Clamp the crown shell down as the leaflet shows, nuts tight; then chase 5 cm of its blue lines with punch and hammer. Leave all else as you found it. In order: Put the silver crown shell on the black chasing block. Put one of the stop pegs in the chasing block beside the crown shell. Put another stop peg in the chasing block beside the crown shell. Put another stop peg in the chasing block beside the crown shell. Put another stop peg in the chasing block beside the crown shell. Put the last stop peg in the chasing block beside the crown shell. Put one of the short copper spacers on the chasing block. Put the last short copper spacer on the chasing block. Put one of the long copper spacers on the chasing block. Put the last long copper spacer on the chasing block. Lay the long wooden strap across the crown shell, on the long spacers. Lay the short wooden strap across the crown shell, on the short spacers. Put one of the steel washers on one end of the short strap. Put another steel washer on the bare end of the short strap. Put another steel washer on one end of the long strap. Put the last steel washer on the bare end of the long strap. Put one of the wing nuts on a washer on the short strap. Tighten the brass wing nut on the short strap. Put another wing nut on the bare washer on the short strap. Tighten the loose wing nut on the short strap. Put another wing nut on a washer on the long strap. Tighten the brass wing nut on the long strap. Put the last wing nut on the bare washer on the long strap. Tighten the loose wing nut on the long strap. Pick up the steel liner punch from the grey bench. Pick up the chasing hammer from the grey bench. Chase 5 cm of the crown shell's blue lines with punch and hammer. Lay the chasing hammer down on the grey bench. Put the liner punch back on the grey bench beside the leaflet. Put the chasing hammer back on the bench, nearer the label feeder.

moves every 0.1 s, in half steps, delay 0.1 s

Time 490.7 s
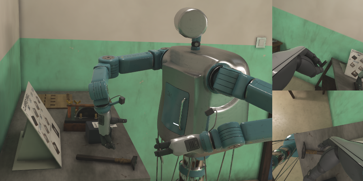C515 R492635585552557564468582453096t515487623i521606624m504606625e476576638 L528612505441547565574499568002t516461624i522444626m504444626e644580508

R503516533492416480500
R500516530493416478500
R497516527493416477500
R498516525495416473500
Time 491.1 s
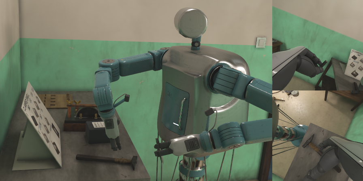C515 R491638593515556582514580442096t515487623i521606624m504606625e476580638 L528612505441547565574499568002t516461624i522444626m504444626e644580508

R497516520495416473500
R494516517493416470500
R495518513494416468500
R494518511494418468500
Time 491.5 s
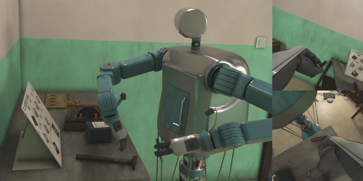C515 R489641596481560578556572459096t515487623i521606624m504606625e478583636 L528612505441547565574499568002t516461624i522444626m504444626e644580508

R495518507494420468500
R497518503497422467500
R500518500497424467500
R501518498497428465500e508520496
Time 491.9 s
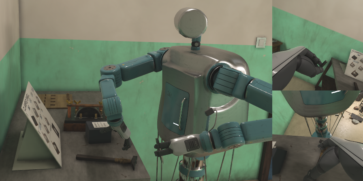C515 R487646597456570556584554499096t515487623i521606624m504606625e479586635 L528612505441547565574499568002t516461624i522444626m504444626e644580508

R503518497497430465500e507522498
R506518496497432465500
R508516496497434467500
R510516495499438468500
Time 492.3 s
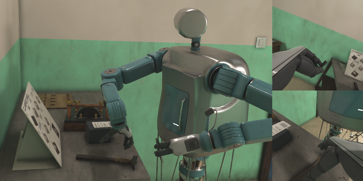C515 R488650595454584527582529549096t515487623i521606624m504606625e481590635 L528612505441547565574499568002t516461624i522444626m504444626e644580508

R510516495499442468500e508516496
R512516496500446470500e507516498
R514514496499450472500e507514498
R514512496499452472500e507510498
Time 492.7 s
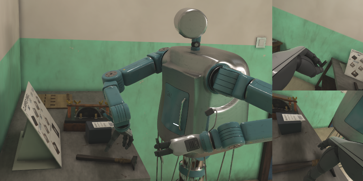C515 R490654594465593511563515576096t515487623i521606624m504606625e482593634 L528612505441547565574499568002t516461624i522444626m504444626e644580508

R514510496498456474500e505510498
R513510498500460477500e505510498
R511508498501464479500e505508498
R511506498500468481500
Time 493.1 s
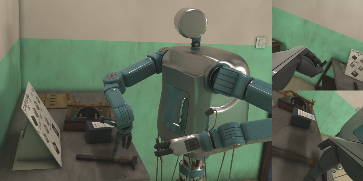C515 R494656593483599501534504594096t515487623i521606624m504606625e483595634 L528612505441547565574499568002t516461624i522444626m504444626e644580508

R511508500501474484500
R508506501501478485500
R508504501500482487500
R506502500501486490500
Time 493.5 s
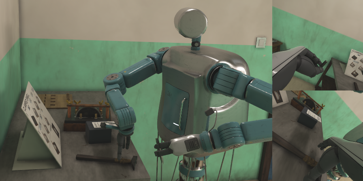C515 R497658593495600500516501599096t515487623i521606624m504606625e484596633 L528612505441547565574499568002t516461624i522444626m504444626e644580508

R504502499500490494500
R503502499499494496500
hold
hold
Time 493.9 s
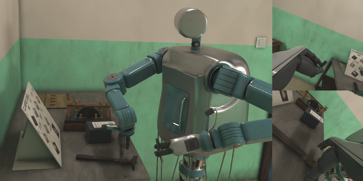C515 R498658593500600500509500600096t515487623i521606624m504606625e484596633 L528612505441547565574499568002t516461624i522444626m504444626e644580508

R500510500t500502500i500495501m500497500
R499516502t500507501i500489501m500492500
R499514502t500512501i500485500m500487500
Rt500515501i500488500m500487500
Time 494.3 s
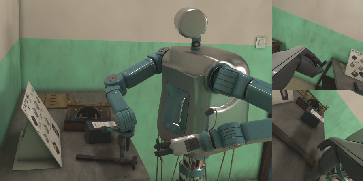C515 R498660593500600500509500600091t515492624i521597625m504600625e484597633 L528612505441547565574499568002t516461624i522444626m504444626e644580508

Rt500514500i500488500m500487500
Rt500513500i500486500m500488500
Rt500514500i500488500m500488500
Rt500511500i500495500m500489500
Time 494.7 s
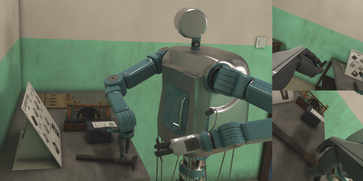C515 R498661593500600500509500600056t515510624i521579625m504583625e485597633 L528612505441547565574499568002t516461624i522444626m504444626e644580508

Rt500503500i500497500m500495500
Rt500502500m500497500
Ri500498500m500499500
R502502501502498501500t500499500i500499500
R504510501t500503500i500498500
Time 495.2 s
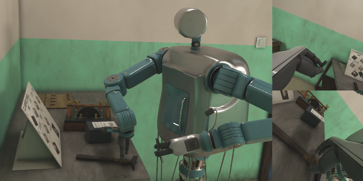C515 R498661593500600500509500600043t515517624i521575625m504575625e485597633 L528612505441547565574499568002t516461624i522444626m504444626e644580508

R506520502t501511498i500493499m500496499
R504528501t500501500i500499500m500500501
R502528501t500498500i500503500
R502524501m500501501
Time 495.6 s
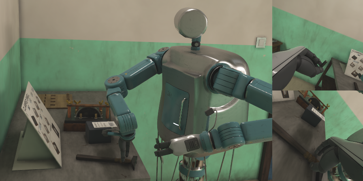C515 R499664593500600501508499600033t516523624i521570625m504573625e486599633 L528612505441547565574499568002t516461624i522444626m504444626e644580508

R500516500
R500508500
hold
hold
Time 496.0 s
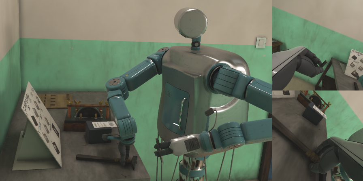C515 R499668593500600501508499600040t515519624i521575625m504574626e487600632 L528612505441547565574499568002t516461624i522444626m504444626e644580508

Rt500504500i500497500m500495499
Rt500505500i500496500m500494499
Rm500495500
Rt500504500i500496500m500496500
Ri500496500m500496500
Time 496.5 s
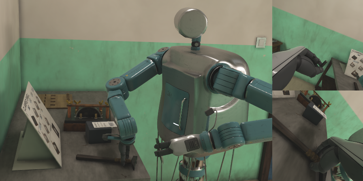C515 R499668593500600501508499600032t515523624i521571625m504569625e487600632 L528612505441547565574499568002t516461624i522444626m504444626e644580508

Rt500503500i500496500m500495500
Rt500504500i500496500m500495500
Ri500496500m500495500
Rt500504500i500496500m500495500
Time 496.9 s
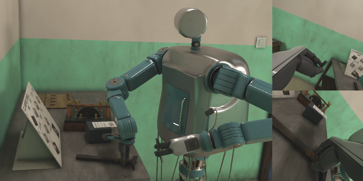C515 R499668593500600501508499600025t515526624i521567625m504564625e487600632 L528612505441547565574499568002t516461624i522444626m504444626e644580508

Rt500504500i500496500m500495500
Rt500504500i500496500m500499500
Rt500504500i500496500
Rt500499500i500496500m500501499
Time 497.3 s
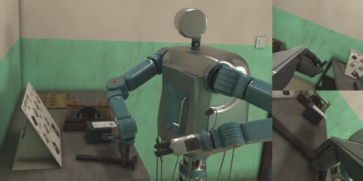C515 R499668593500600501508499600015t515530624i521561625m504559626e487600632 L528612505441547565574499568002t516461624i522444626m504444626e644580508

Rt500504499i500498499m500497499
Rt502520493i499488495m500492497
Rt504534485i499480491m500488495
Rt505539480i499476488m501486493
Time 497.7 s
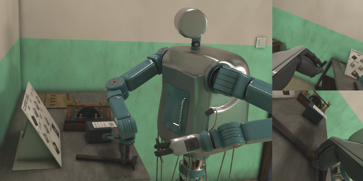C515 R499668593500600501508499600011t515533624i521559625m504559625e487600632 L528612505441547565574499568002t516461624i522444626m504444626e644580508

Ri499476488
Ri499475488m501486493
hold
Rm500485493
hold
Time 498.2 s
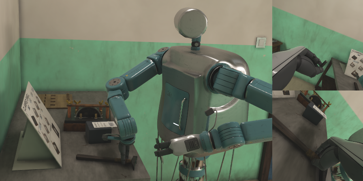C515 R499668593500600501508499600010t516534624i520559625m505559625e487600632 L528612505441547565574499568002t516461624i522444626m504444626e644580508

hold
Rt506537481
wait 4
Rt505537481
hold
hold
hold
R499484502494504504500
R497468501488508509500
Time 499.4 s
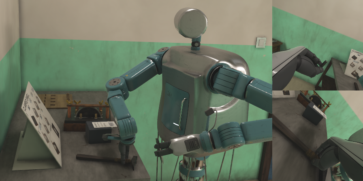C515 R499668593500600501508499600010t516533624i520559625m506558625e487600632 L528612505441547565574499568002t516461624i522444626m504444626e644580508

R486458497483512513500
R472458495478516515500e465460528
R463464491473520516500e461444527
R456472491473520516500e466448531
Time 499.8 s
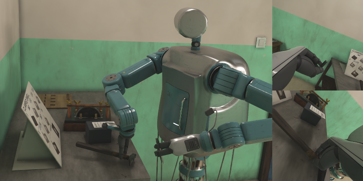C515 R496661592490599489516513598010t517533624i520559625m506558625e481596638 L528612505441547565574499568002t516461624i522444626m504444626e644580508

R455474491473520516500e473466535
R455472491471520515500e477478536
R455472491471520515500
R456470491471520515500
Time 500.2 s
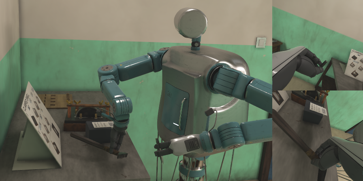C515 R486655589476593472527535590010t517533624i520559625m506558625e475588645 L528612505441547565574499568002t516461624i522444626m504444626e644580508

R458466492471520515500
R460464494471520515500
R459464496469518515500
R461462497469518515500e491496545
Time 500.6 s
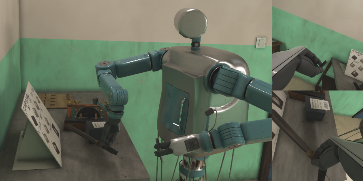C515 R476648587460581458534556575010t517533624i520559625m506558625e472584653 L528612505441547565574499568002t516461624i522444626m504444626e644580508

R462458499469518515500e493500544
R464456500469520515500
R464454500470518513500
R465452503470518513500
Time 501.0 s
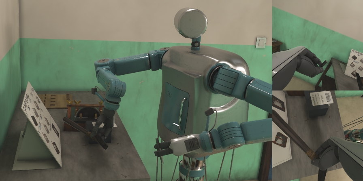C515 R468640586447568448536573558010t517533624i520559625m506558625e470584663 L528612505441547565574499568002t516461624i522444626m504444626e644580508

R468450506468516514500
R470446507468516514500
R473442510468516514500
R475440512468514514500
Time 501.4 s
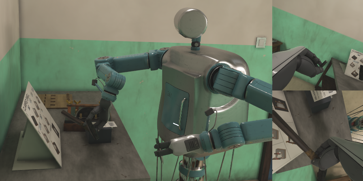C515 R459628587433547442534588532010t517534624i520559625m506558625e469582672 L528612505441547565574499568002t516461624i522444626m504444626e644580508

R476438515466514513500
R478436515466512513500
R481434517466512513500
R483430519466512513500
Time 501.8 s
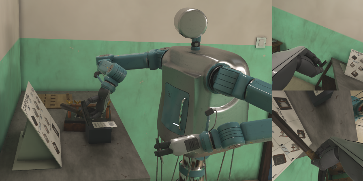C515 R454614590423525441527596506010t517534624i520559625m506558625e469581682 L528612505441547565574499568002t516461624i522444626m504444626e644580508

R483430519466512513500
R483430519467510516500
R483432517468510514500
R485434518468510512500
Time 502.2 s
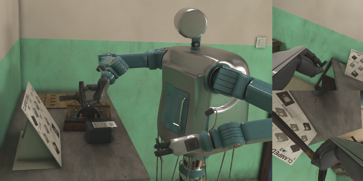C515 R450598594417502444516597480010t517534624i520559625m506558625e471580691 L528612505441547565574499568002t516461624i522444626m504444626e644580508

R489448513475508510500
R492464510484506509500
R494482504492502506500
R497494501
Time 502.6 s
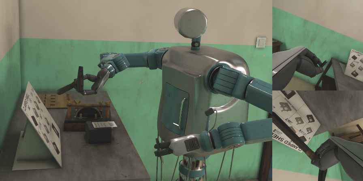C515 R447586597414486450507592462010t517534624i520559625m506558625e472580695 L528612505441547565574499568002t516461624i522444626m504444626e644580508

hold
hold
B499498496
B496491483
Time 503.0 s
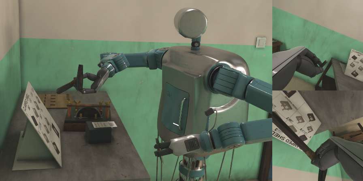C515 R447586597414485451506592461010t517534624i520559625m506558625e472580696 L528612505441547565574499567002t516461624i522444626m504444626e644580508

B492482465
L500496506 B488474450
R499498508498500499500 B485470442
R501498503 L501498503500498500500 B484469440
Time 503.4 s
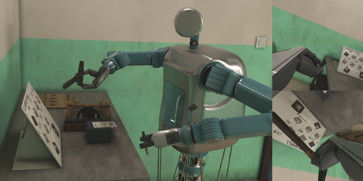C515 R445586623409485461501592460010t517534624i520559625m506558625e480580714 L515612522449547572581499558002t516461624i522444626m504444626e633580510

L503500499 B485471443
B488475453
B492483467
B496493484
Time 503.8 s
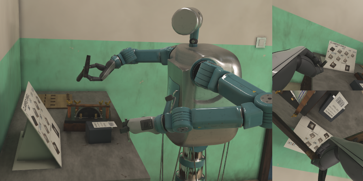C515 R448586657404485475496591460010t517534624i520559625m506558625e499580744 L501612545460547579589499546002t516461624i522444626m504444626e614580517

B499495490
B499489479
B497479461
B495470447
